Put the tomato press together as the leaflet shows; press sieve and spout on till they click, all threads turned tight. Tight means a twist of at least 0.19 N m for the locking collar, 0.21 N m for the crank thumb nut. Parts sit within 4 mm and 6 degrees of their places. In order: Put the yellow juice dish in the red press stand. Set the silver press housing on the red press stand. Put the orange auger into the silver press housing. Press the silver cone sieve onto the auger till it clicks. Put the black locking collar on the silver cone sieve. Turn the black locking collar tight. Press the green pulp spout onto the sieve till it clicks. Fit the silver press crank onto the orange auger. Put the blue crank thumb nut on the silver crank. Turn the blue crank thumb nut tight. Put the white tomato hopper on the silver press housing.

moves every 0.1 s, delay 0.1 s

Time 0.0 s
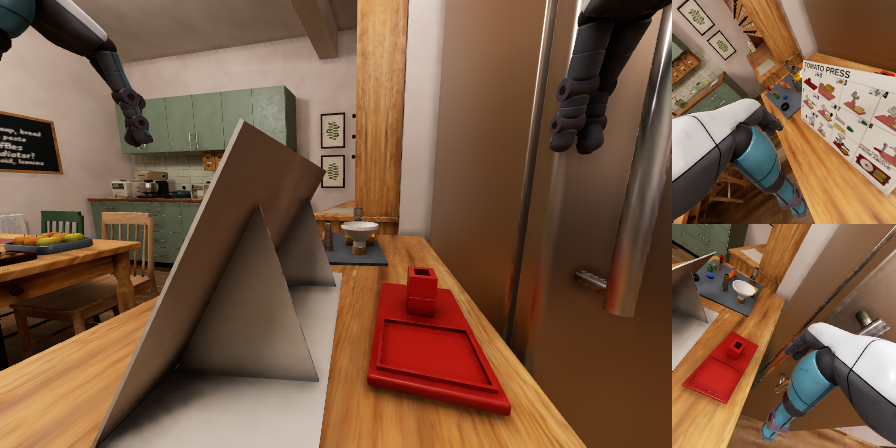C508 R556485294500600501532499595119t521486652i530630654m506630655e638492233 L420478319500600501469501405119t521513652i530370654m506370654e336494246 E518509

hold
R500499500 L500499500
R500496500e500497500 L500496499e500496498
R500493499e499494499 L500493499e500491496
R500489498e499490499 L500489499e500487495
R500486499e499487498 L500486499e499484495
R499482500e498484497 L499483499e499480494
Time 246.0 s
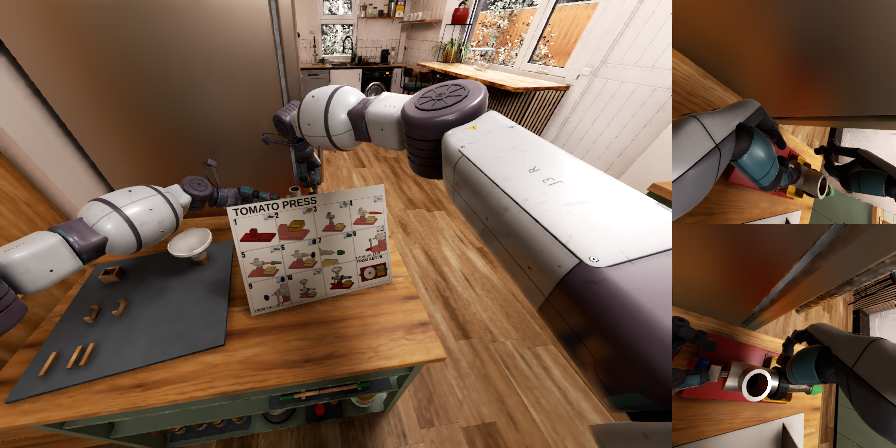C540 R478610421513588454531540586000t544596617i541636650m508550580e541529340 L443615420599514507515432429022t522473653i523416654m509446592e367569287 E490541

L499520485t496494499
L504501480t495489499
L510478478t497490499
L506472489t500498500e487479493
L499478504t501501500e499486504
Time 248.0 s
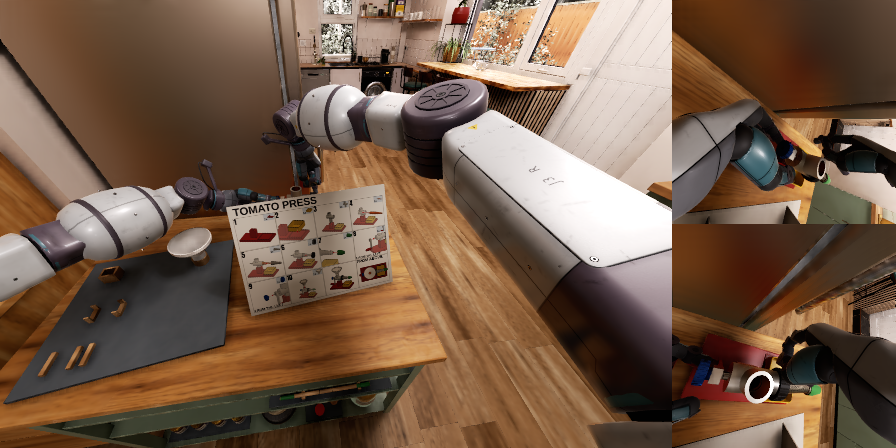C540 R478610421513588454531540586000t544596617i541636650m508550580e541528340 L444610413599514508515431429024t521470653i521405655m509446592e361564281 E490541

L499526521i501510499e522519518
L500532510i500502500e514520508
L498523495i499498500e499512495
L497520488e494508490
L498520485
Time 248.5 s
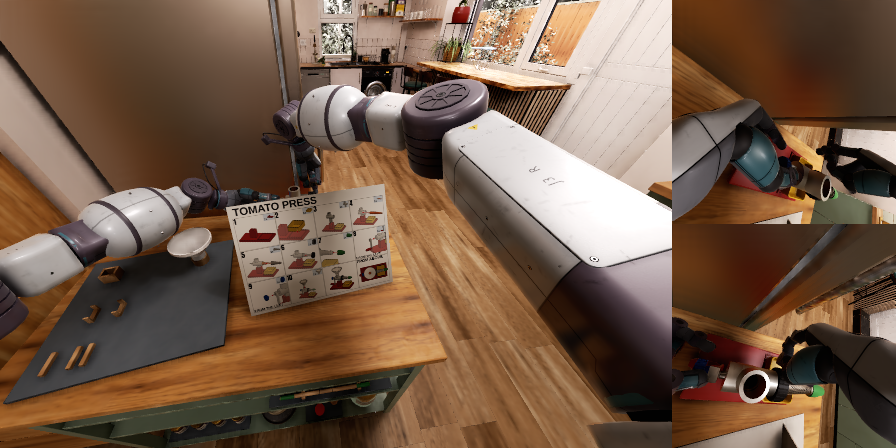C540 R478610421513588454531540586000t544596617i541636650m508550580e541528340 L442616419599513507515432429024t525475654i523415654m509446592e366569285 E490541

L504502480t494490499
L509478478t497491499
L506471490t500498500
L500478504t501501500
L497481511e504490508
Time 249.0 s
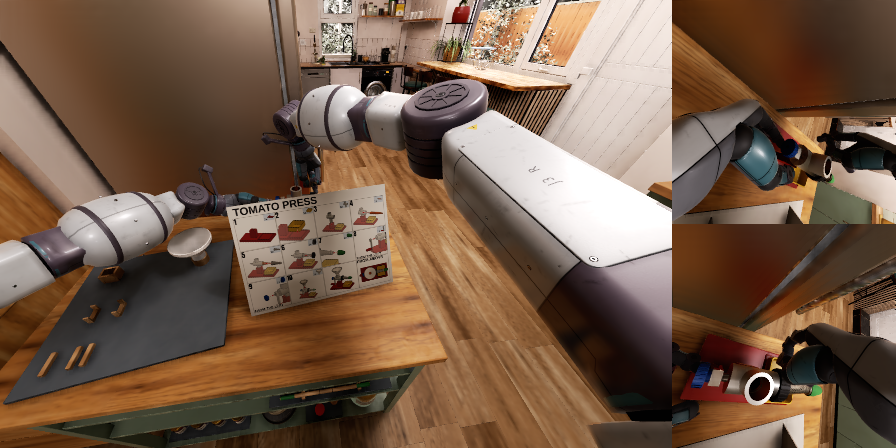C540 R478610421513588454531541586000t544596617i541636650m508550580e541529340 L444613411599514508516432429020t520469653i522410655m509446592e360566280 E490541

L496482513i501509499e504491508
L497503518i502512499e513505513
L498527521i501509499e523519518
L499531510i500501500e515519509
L498523495i499498500e499512494
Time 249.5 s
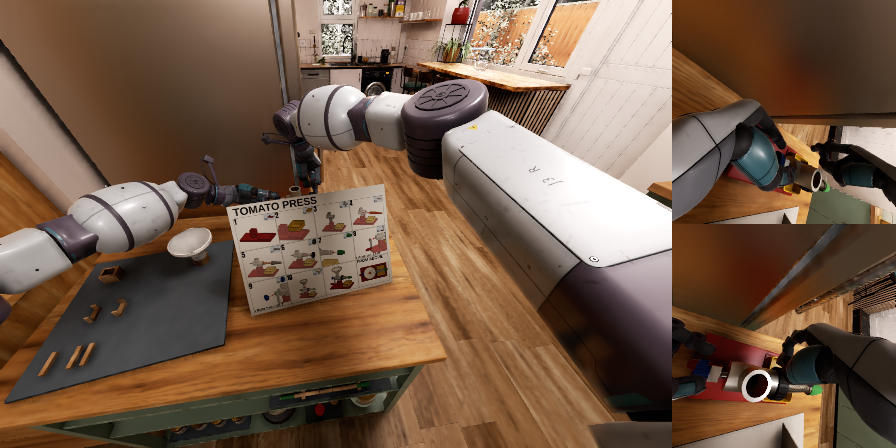C540 R478610421513588454531540586000t544596617i541636650m508550580e541529341 L443612420599514507515432429019t521470653i523416654m509446592e366567287 E490541

L497522487e494510490
L499522486e494509491
L503508486t494490499
L507493486t497490499
L506488490t500497500
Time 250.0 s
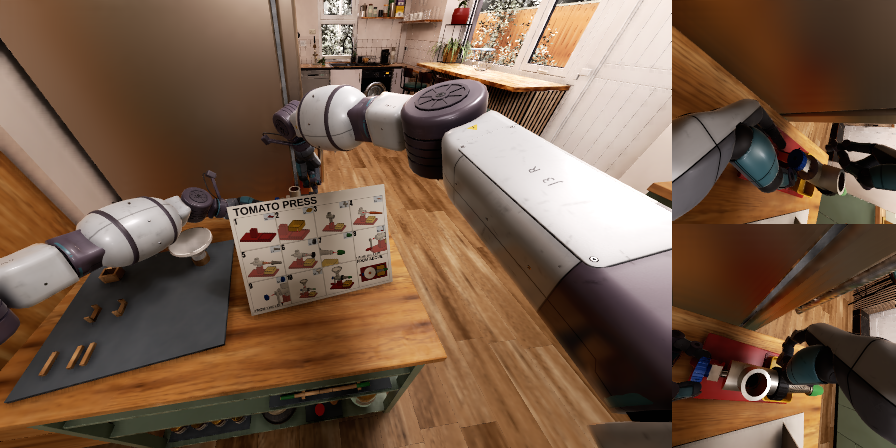C540 R478610421513588454531540586000t544596617i541636650m508550580e541529341 L443620415599514508515431429022t521472653i522414654m509446592e364571283 E490541

Lt501501500
hold
Lt501502500
hold
hold
